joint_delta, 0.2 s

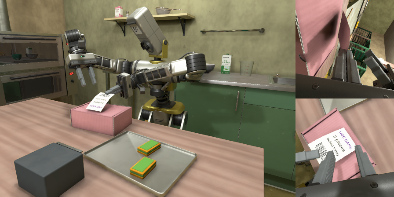R joints 107 33 -82 73 -67 83 -25, 545 -104 1044, 17 47 -86, 93 -36 -1, 37. L joints 107 16 -106 123 19 -78 21, 476 -58 986, 90 -35 -24, 26 1 97, 0. Torso joints 289. Base. Camera 1175 454 1201, -88 -40 -27, -42 91 1

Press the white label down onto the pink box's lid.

R468481493498505479513500 L484486469508466484531501 B500500500
